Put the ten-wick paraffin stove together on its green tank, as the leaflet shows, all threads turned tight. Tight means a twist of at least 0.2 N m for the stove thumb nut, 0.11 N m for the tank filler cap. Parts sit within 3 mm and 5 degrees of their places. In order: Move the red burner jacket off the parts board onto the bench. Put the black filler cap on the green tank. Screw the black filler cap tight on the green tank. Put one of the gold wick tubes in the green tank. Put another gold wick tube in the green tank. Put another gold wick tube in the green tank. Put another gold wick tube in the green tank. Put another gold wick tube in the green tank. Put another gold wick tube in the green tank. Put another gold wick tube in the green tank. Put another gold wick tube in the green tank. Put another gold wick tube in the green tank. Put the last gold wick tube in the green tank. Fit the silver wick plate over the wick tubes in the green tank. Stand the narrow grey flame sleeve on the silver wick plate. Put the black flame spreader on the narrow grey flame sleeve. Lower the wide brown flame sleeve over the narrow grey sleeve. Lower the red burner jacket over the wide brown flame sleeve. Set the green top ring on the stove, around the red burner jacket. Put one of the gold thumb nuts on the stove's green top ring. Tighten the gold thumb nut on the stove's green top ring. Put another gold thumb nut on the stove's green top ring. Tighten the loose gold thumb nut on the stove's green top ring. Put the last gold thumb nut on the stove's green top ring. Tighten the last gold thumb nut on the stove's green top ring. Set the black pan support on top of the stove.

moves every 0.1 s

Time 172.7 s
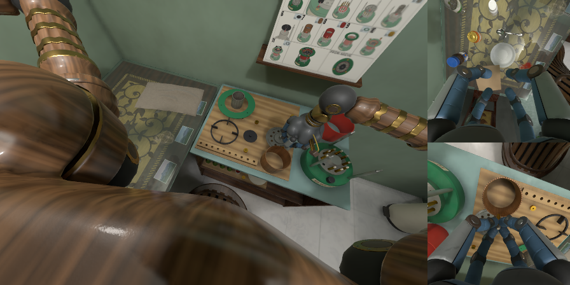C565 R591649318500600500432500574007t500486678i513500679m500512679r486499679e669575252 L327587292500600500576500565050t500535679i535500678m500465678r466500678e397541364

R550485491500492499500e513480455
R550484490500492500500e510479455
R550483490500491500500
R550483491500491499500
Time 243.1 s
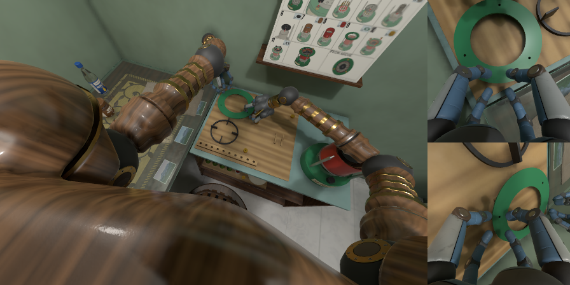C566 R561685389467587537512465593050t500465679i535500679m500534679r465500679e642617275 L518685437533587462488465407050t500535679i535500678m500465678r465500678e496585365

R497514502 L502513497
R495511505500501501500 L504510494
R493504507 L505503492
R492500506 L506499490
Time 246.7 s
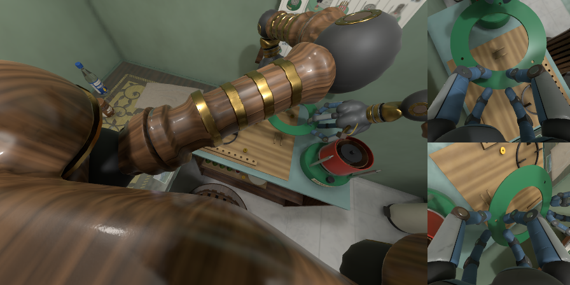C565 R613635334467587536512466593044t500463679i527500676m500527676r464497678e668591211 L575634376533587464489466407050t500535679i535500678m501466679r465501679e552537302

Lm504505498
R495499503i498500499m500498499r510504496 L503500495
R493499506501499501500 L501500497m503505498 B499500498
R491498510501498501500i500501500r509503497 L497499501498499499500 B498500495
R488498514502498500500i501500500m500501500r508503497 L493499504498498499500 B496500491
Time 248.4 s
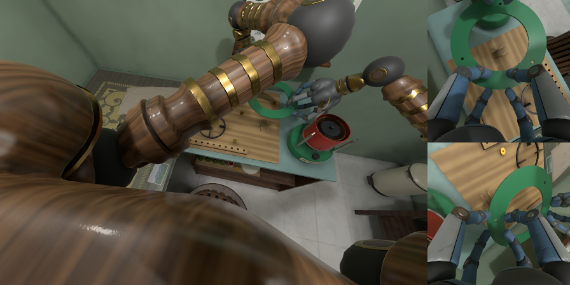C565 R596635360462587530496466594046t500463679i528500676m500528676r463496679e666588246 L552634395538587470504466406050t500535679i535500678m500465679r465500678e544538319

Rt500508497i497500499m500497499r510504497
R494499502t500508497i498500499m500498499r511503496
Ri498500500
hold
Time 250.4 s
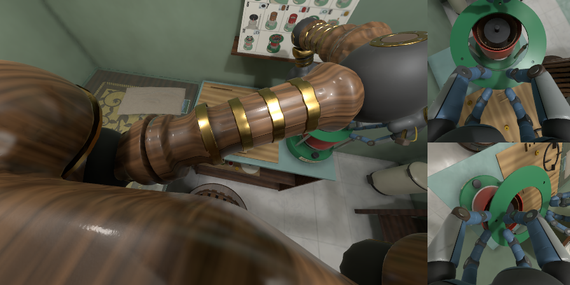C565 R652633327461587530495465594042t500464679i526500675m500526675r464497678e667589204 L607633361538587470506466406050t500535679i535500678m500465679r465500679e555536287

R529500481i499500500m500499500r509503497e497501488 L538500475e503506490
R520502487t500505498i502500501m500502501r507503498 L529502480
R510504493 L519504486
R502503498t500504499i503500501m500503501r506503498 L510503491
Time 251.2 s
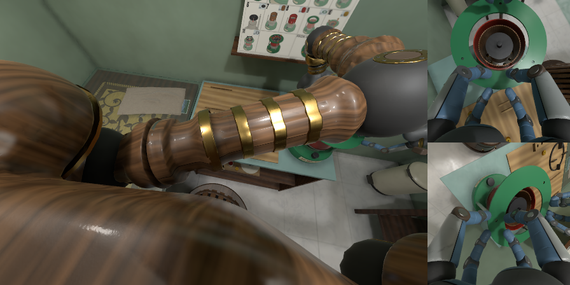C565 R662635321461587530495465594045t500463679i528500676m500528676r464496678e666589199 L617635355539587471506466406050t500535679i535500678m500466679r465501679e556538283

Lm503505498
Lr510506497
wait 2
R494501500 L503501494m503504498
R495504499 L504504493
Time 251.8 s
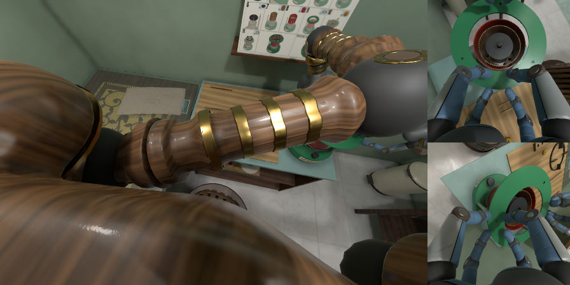C565 R662635321461587530495465594046t500463679i528500676m500528676r464496678e666590199 L617635355539587470506466406050t500535679i535500678m500466679r465500679e556538283

R495505500 L504505493
R495506501 L504505495m502504499r510505497
R494508502 L503507496
R494509502m500501500r505504498 L503509496
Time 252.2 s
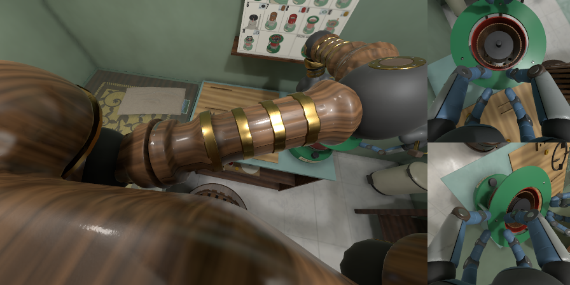C565 R662638320461587530495465594046t500463679i528500676m500528676r464496678e665592199 L617638355539587470505466406050t500535679i535500678m500465679r465500679e557541283

R494509502 L503510495
R495509502i501500500e499505502 L503509495r510506496
R495505501t500505498r506504498 L503505495
R494501501t500505498i499500500m500499500
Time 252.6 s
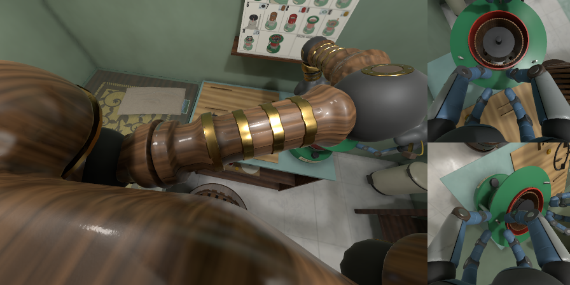C565 R662642320461587530495465594045t500464679i529500676m500529676r464497678e665593198 L617642355539587470505466406051t500535679i535500678m500465679r466500679e557543284

Rt500505498m500498500r507503498
hold
Lr509507497
Lr508507497
R494501503501500501500
Lm501505499
R495501502t500503499r505502499 L503499496
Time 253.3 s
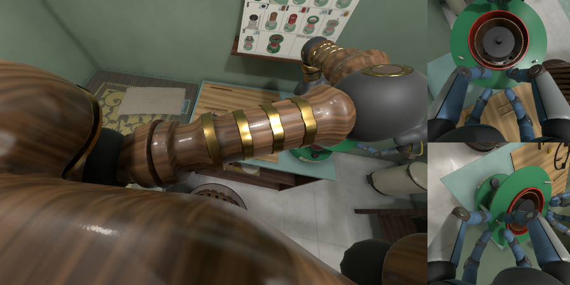C565 R662642320461587530495465594042t500465678i528500676m500527676r465498678e665593198 L617642355539587470505466406050t500535679i535500678m500465679r466500679e557543284

R500500498t500501500r502501500 L498499500
R505498494t500499500i501500500m500501500r499500500 L493497504e499500509
R507488493 L491486505499500499500e497491508
R503477495i504500500m500504500r498500500 L488475505m499498500r503502499
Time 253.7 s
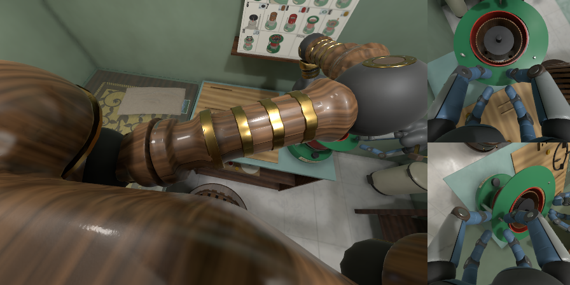C565 R664639318460587531495465593044t500464678i529500676m500528676r464498678e664592197 L615639357540586469505465407046t500535679i535500678m501470678r472506676e556541285

R489474507i506500502m500507502r499501501 L475475510499497502500m499496500r500501499
R476478521500500499500t500499501i506500502m500507502 L460481516498494504500m499496501r495495502e496489509
R468487533500500498500i505500502m500505502r500502501e508491529 L451488521498493504500r493494503e495489513
R465496540500500498500m500503501r500501500e507494535 L448493522498493504500e495493515
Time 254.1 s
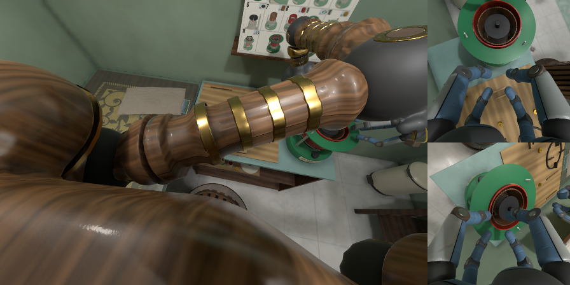C565 R655632329462587531495465594052t500463679i535500678m500535678r463499679e667588204 L598631364539588471515463408050t500535679i535500678m500466679r468502678e555534287

R463500541500500498500r500501500e505497538 L448494522497493504500e495496517
R463499540500500497500i501500500e504497540 L448494521497493505500r498499500e495497519
R462499539501500495500i501500500m500501500e503495541 L448493521498492505500e495498519
R460500538501500494500e501494542 L448493520498492505500e494499521
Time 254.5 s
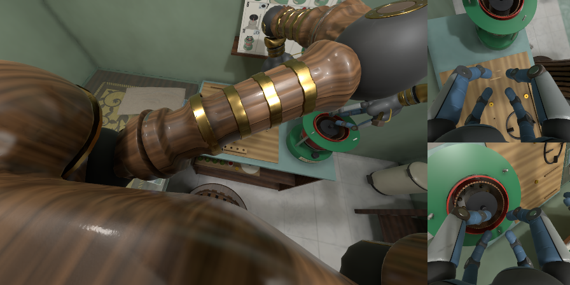C565 R641632345466589530493466594053t500463679i536500679m500536679r464500679e669585221 L578629372537589472526462411050t500535679i535500678m500466679r465500679e553531293

R459500537500500494500e500493544 L447493521498493505500e494500523
R459501536500500493500e498491547 L447495521498493505500e493501524
R459503537501500492500e495490548 L448495521498492504500e492502525
R459504537501500492500e492491551 L448494521498492504500e491502526
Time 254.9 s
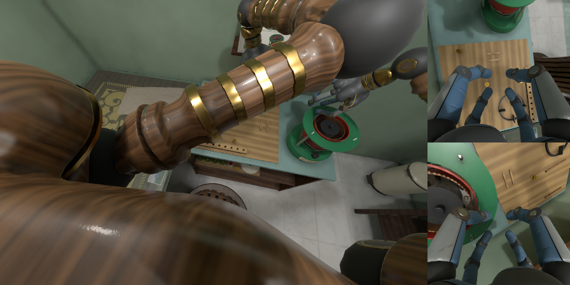C565 R624634361475592529489467594054t500463679i536500679m500536679r464500679e669580241 L556627382534590474539461416050t500535679i535500678m500466679r465500679e550530303

R463509538500500492500e488493553 L448494521498492505500e489502529
R467515540500500492500e484495554 L448494521498492505500e489504528
R473522540500500491500 L448493521499492504500e488504529
R479528540500499491500 L448494520499493504500e486504530
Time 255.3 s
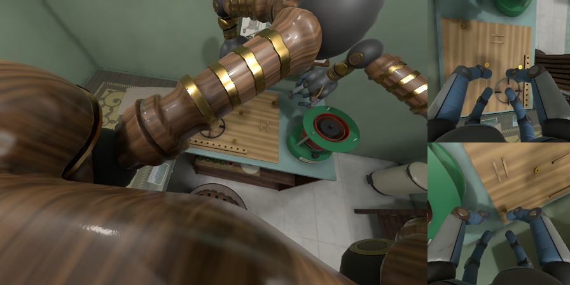C565 R609642381488595528484471594054t500463679i536500679m500536679r464500679e663577264 L531624393532592476553462424050t500535679i535500678m500466679r465500679e545530314

R486532538500499491500 L448494520499492504500e484504531
R491536536500500491500 L448494518498492504500e483505531
R495539535501500492500 L447493516498492504500e482503530
R497540535501500492500 L445493513499491504500e482504529
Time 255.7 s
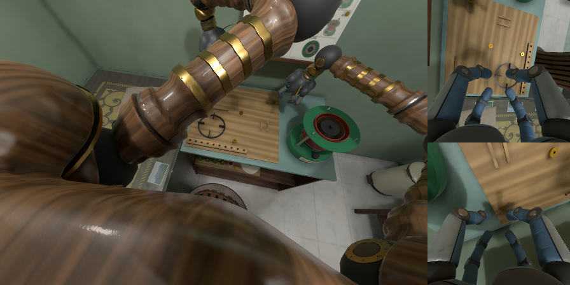C565 R606656396498596527481473594054t500463679i536500679m500536679r464500679e652580283 L511622400529593477562463431050t500535679i535500678m500466679r465500679e538530326

R499541534500500491500 L445493510499491504500e482505527
R498541534500500491500 L444493507499491505500e481504526
R498541534501500492500 L444492503499491505500e481503524
R498538532501500492500 L444492499499491504500e481503523
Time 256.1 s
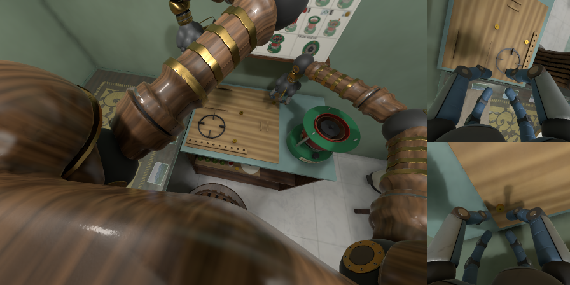C566 R606677413510596526477477595054t500463679i536500679m500536679r464500679e639586298 L484619403526594480575467443050t500535679i535500678m500466679r465500679e530530336

R500531524500500493500 L444492496499491504500e480504523
R500522516501500495500 L445493493498490504500e481504521
R501511507 L446492489498490504500e480502520
L446492485499491504500e481501518
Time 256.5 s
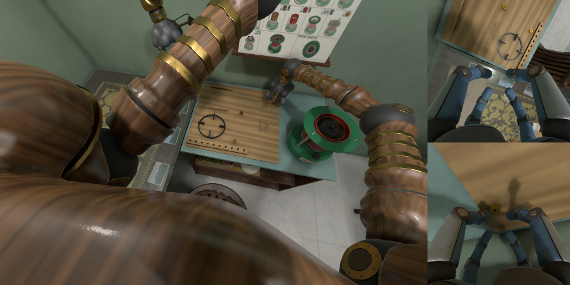C566 R606685419516595526476478595054t500463679i536500679m500536679r464500679e629590305 L460616400524595482584470455050t500535679i535500678m500466679r465500679e522530345

L447492483499491505500e480502518
L447492483499490505500e479503518
L447492483499491504500e477504519
L447492483499491504500e475503519
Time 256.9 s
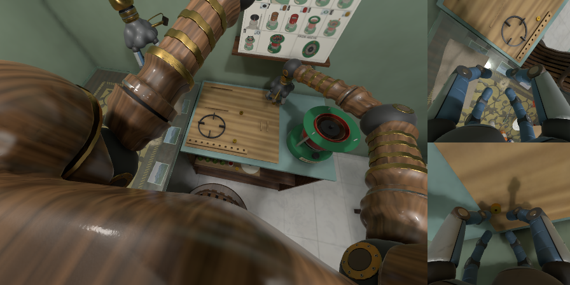C566 R607685420516595526476478594054t500463679i536500679m500536679r464500679e629590305 L436612393521596484591475468050t500535679i535500678m500466679r465500679e512529353

L447492483499490504500e475502518
L447492482499490504500e471503519
L448492482499491504500e470503518
L448492482500491504500e469503517
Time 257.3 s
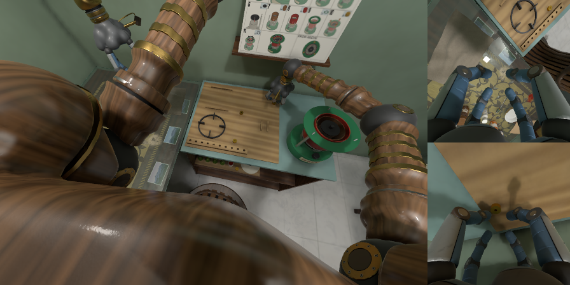C566 R607685419516595526476478594054t500463679i536500679m500536679r464500679e629590305 L413609386518597486596479482050t500535679i535500678m500466679r465500679e499529361

L449492480500490504500e468503516
L450492477499489504500e467503515
L451491474499489504500e467501513
L452490472500489504500
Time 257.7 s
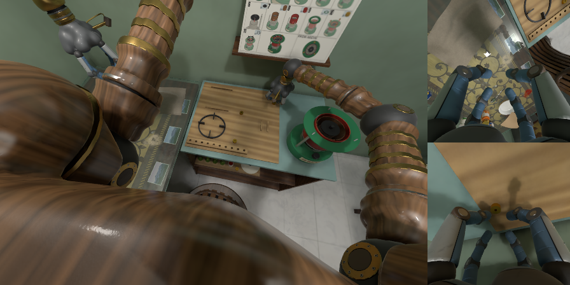C566 R607685419516595526476478594054t500463679i536500679m500536679r464500679e629590305 L391606376516598489599484499050t500535679i535500678m500466679r465500679e484529367

L455490469500489504500
L457490465500489504500e469501508
L460490462500489504500e470498506
L463489460500488504500e470498505
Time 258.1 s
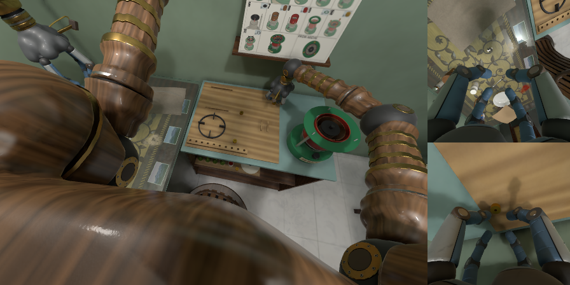C566 R607685419516595526476478594054t500463679i536500679m500536679r464500679e629590305 L374602363513599491598489514050t500535679i535500678m500466679r465500679e468528371

L465489458500488504500e470499504
L467489455500488504500e470498502
L470489453500488504500e470497501
L472489452500488504500e469497500
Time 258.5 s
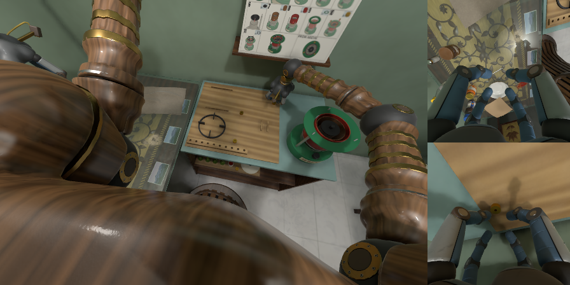C566 R607685420516595526476478594054t500463679i536500679m500536679r464500679e630591305 L357597342508599494594494534050t500535679i535500678m500466679r465500679e453525372

L473489451501488504500e468496498
L473490451501488503500e465496497
L473489451500488503500e463496495
R500499499 L473489451500488503500e460507497
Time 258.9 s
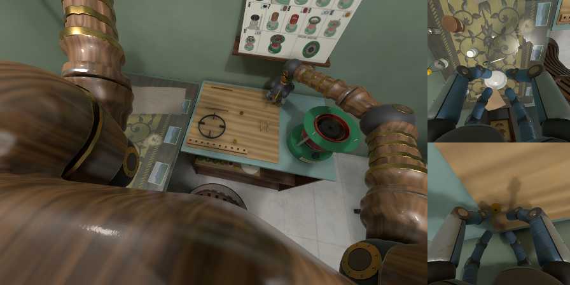C566 R607685420516595526476478594054t500463679i536500679m500536679r464500679e630591306 L346594324505600497587497549050t500535679i535500678m500466679r465500679e435522370

L474489452501488503500e457517498
L473489452501488503500e456510493
L473490452501488503500e458499487
L476490454501489503500e462496485
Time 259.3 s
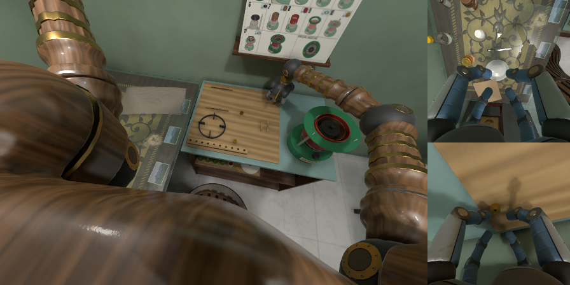C566 R607685420516595526476478594054t500463679i536500679m500536679r464500679e630591306 L333589301501600499575499566050t500535679i535500678m500466679r465500679e414524366

L486493471500493502500e479498491
L496497490
hold
hold
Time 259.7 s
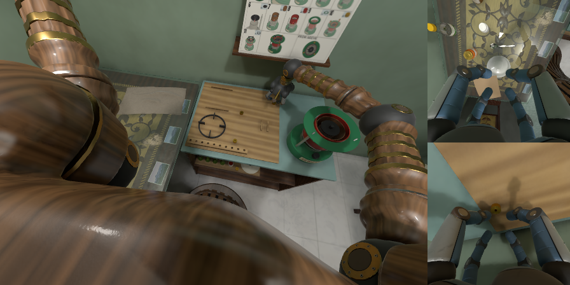C565 R607686420516595526476478594054t500463679i536500679m500536679r464500679e629591306 L330588297500600499572500569050t500535679i535500678m500466679r465500679e408523363

hold
hold
R501497497 L501500497
hold
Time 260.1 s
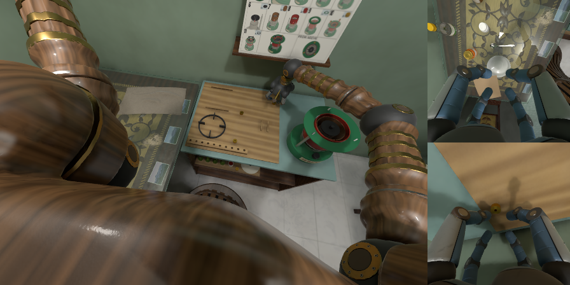C565 R607685420516595526476478594054t500463679i536500679m500536679r464500679e630591306 L330588296500600499572500569050t500535679i535500678m500466679r465500679e408523363

hold
L502499499
hold
hold
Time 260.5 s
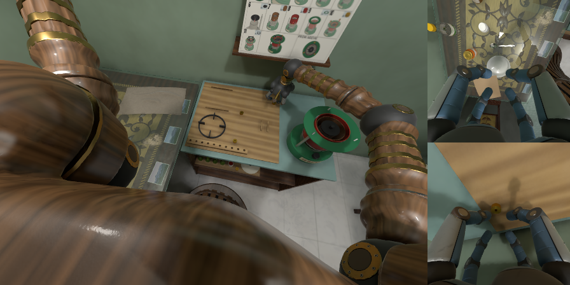C565 R607685420516595526476478594054t500463679i536500679m500536679r464500679e630591306 L330588296500600499573501569050t500535679i535500678m500466679r465500679e408523363

L495497488501498500500
L490495480501496501500
L492497484501496501500
hold
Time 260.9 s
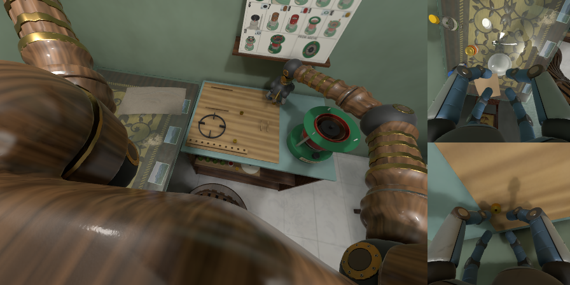C565 R607685420516595526476478594054t500463679i536500679m500536679r464500679e630591306 L328587291500600500569500572050t500535679i535500678m500466679r465500679e403523361

L501499499
hold
hold
hold
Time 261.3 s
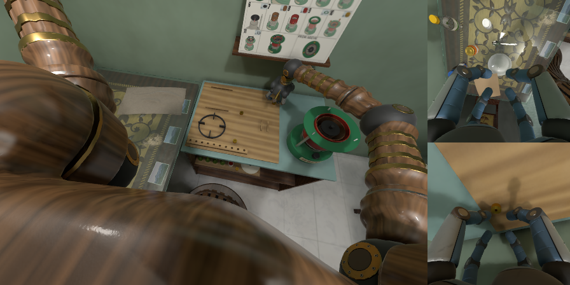C566 R607685420516595526476478594054t500463679i536500679m500536679r464500679e630591305 L327587291499600500569500572050t500535679i535500678m500466679r465500679e403523361

hold
hold
hold
hold
R501500499 L502499499
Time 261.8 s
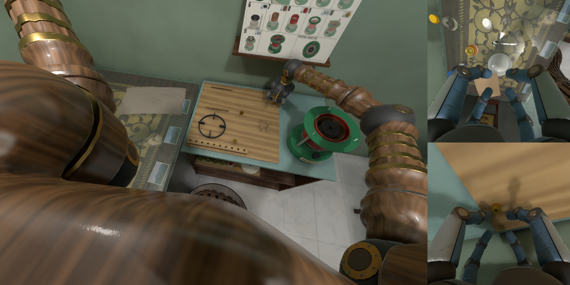C565 R608685420516595526476478594054t500463679i536500679m500536679r464500679e630591306 L328587291499600500569500572050t500535679i535500678m500466679r465500679e403523361

R501500499
R501500499 L501499499
hold
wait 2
R502504495
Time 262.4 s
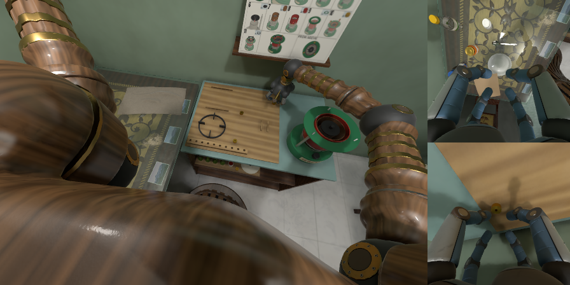C565 R608685420516595526476478594054t500463679i536500679m500536679r464500679e630591306 L328587292499600500569500572050t500535679i535500678m500466679r465500679e404523361

R503509493500501500500
R502512495
R501511498
hold
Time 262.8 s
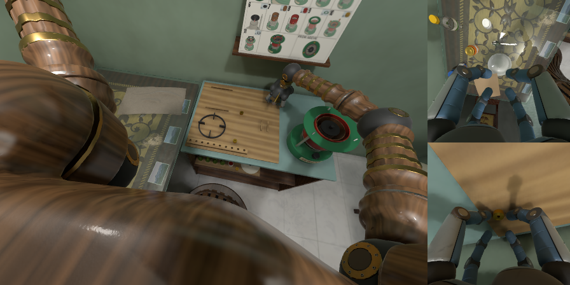C565 R608690418516595526476478595054t500463679i536500679m500536679r464500679e629594305 L328587292499600500569500572050t500535679i535500678m500466679r465500679e403523361

R500501498
hold
hold
Rt500503500i498500500m500498500r503500500
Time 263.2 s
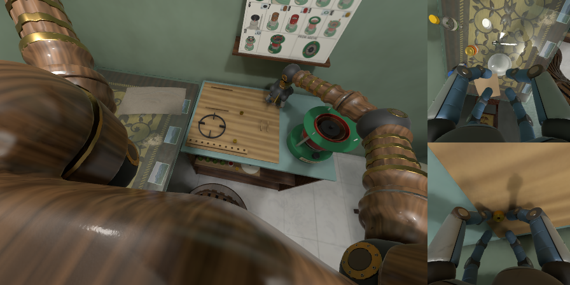C565 R608691418516595526476478595053t500464679i536500679m500536679r464500679e630594305 L328587292499600500569500572050t500535679i535500678m500466679r465500679e404523361

Rt500505500i496500500m500496500r505500500
Rt500505500i496500500m500496500r505500500
Rt500505500i496500500m500496500r505500500
Ri496500500m500495500r504500500
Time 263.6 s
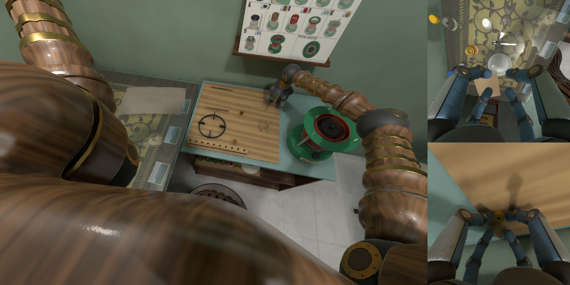C565 R608691418516595526476478595042t500470679i532500679m500532679r469500679e630594305 L328587292499600500569500572050t500535679i535500678m500466679r465500679e404523361

Rt500501500i499500500m500499500r501500500
Rt500504498i495500498m500495498r506500497
Rt500507497i491500496m500492496r509500496
R501497498t500508496i489500495m500490495r511500495
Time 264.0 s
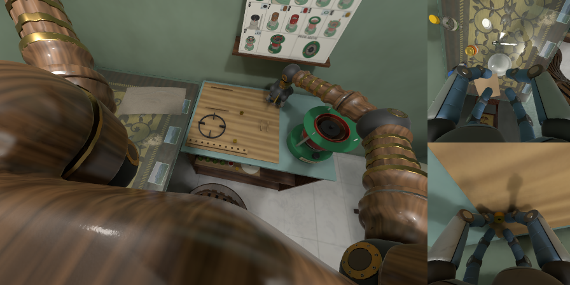C565 R608691418516595526476478595035t500473678i529501678m500527677r475500677e630594305 L328587292499600500569500572050t500535679i535500678m500466679r465500679e403523361

R500492495t500506497i490498496
R499487489t500505498
R496488476i492494497m500498500e516493489
R494493465
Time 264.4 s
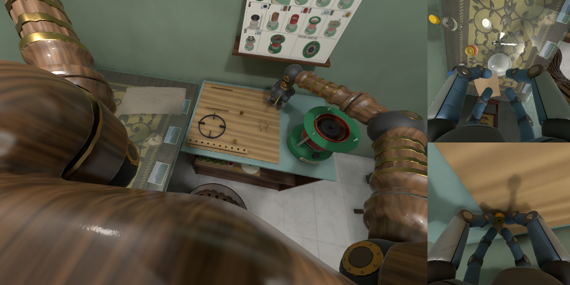C565 R607687411517595527476478595026t500474678i527503677m500520674r482500674e635592301 L328587292499600500569500572050t500535679i535500678m500466679r465500679e403523361

R493500462i493494497
R493506467499500500500i494494498m500501501r499500501
R495510480t500504498i495494498m500502501r498500501
R498511491t500503498i496494498m500503501r497500501e499504499
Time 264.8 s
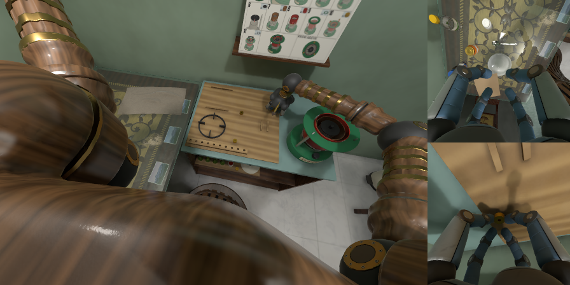C565 R604689400517595526476478595027t500474678i527503678m500520675r481500674e641594294 L328587292499600500569500572050t500535679i535500678m500466679r465500679e403523361

R500508497t500502499i497494499m500504502r497500502
hold
Rt500505498i494495497m499500500r501500500
Rm500499499
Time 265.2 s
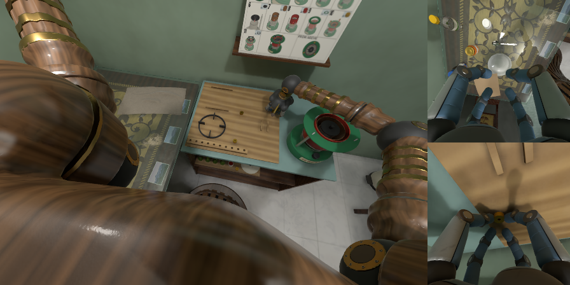C565 R605691400517595526476479595031t500473678i529501678m500523676r479500676e641594294 L328587292499600500569500572050t500535679i535500678m500466679r465500679e404523361

Rt500503499i495497498r501500500
Rt500501500i499499500m500500501r499500501
Rt500499500i501500501m500502501r498500501
Rt500499500i501500500m500503501r497500500
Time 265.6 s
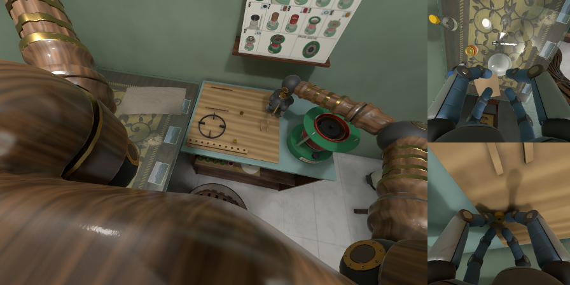C565 R605691400517595526476479595032t500472678i530501679m500524676r478500676e641594294 L328587292499600500569500572050t500535679i535500678m500466679r465500679e403523361

Rt500498500i502499500m500503500r497500500
Rt500497499i503499499m500503500r496500500
Rt500494500i506499500m500507501r492500501
Rt500494500i506499500m500508502r490500502
